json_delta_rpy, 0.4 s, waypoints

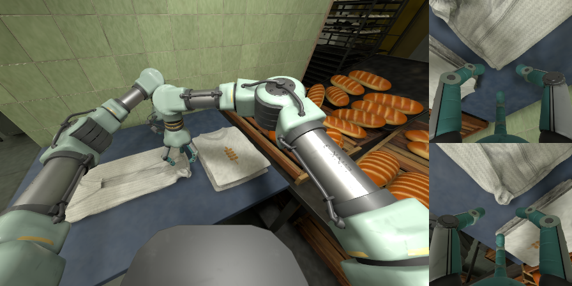R 487 129 141, 0 0 -100, 65 -76 0, 62, tips 0 -39 147, 34 20 147, -34 20 146. L 658 223 141, 7 0 -100, -19 98 -1, 63, tips 0 39 146, 34 -20 147, -34 -20 147. Base. Head 0 42. Camera 111 2 561, 74 0 -67, 0 -100 0

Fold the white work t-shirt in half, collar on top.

{"right": {"position": {"x": 19.9, "y": 5.8, "z": -78.1}, "rotation": {"roll": -0.2, "pitch": 0.1, "yaw": 5.3}, "thumb": {"thumb_x": 0.0, "thumb_y": -0.2, "thumb_z": 0.1}, "index": {"index_x": -0.2, "index_y": -0.1, "index_z": 0.0}, "middle": {"middle_x": 0.0, "middle_y": 0.1, "middle_z": -0.1}}, "left": {"position": {"x": 27.9, "y": -17.0, "z": -76.4}, "rotation": {"roll": 0.4, "pitch": 0.0, "yaw": -5.3}, "thumb": {"thumb_x": 0.0, "thumb_y": 0.6, "thumb_z": -0.2}, "index": {"index_x": 0.0, "index_y": -0.1, "index_z": -0.3}, "middle": {"middle_x": 0.1, "middle_y": 0.0, "middle_z": 0.1}}}
